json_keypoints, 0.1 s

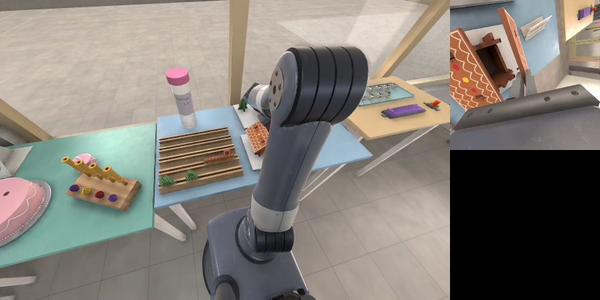R 439 -236 198, -1 -68 -74, -2 -74 68, 7. Base. Head -14 53. Camera 13 135 668, 58 -14 -80, -24 -97 0
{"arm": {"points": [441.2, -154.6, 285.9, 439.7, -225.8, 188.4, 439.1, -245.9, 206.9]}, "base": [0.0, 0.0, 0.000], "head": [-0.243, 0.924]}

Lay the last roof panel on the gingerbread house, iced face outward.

{"arm": {"points": [440.9, -156.0, 270.5, 438.2, -228.1, 173.9, 437.5, -246.3, 190.6]}, "base": [0.0, 0.1, 0.000]}
